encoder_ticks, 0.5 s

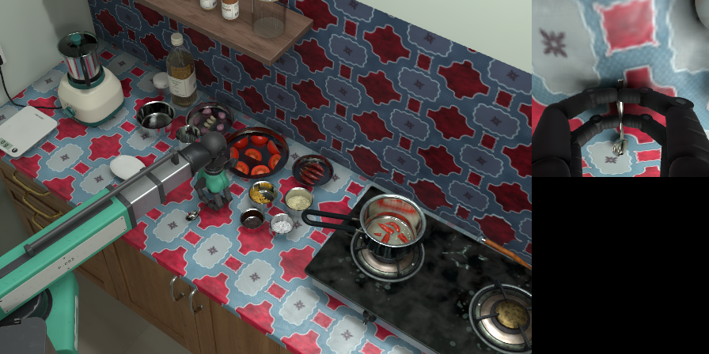R joints 56 81 81 0 -95 89, 401 -514 804, -5 6 -100, -82 -58 0, 0, tips 19 -9 130, 18 5 128, -18 9 131, -18 -8 130. Torso joints 719. Camera -875 -470 2481, 62 -10 -78, -16 -99 0
2681,81,81,2047,972,3062,0,19,-9,130,18,5,128,-18,9,131,-18,-8,130,719

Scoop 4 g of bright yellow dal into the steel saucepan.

2681,81,81,2047,973,3063,0,19,-7,128,18,4,128,-18,3,128,-18,-4,129,775
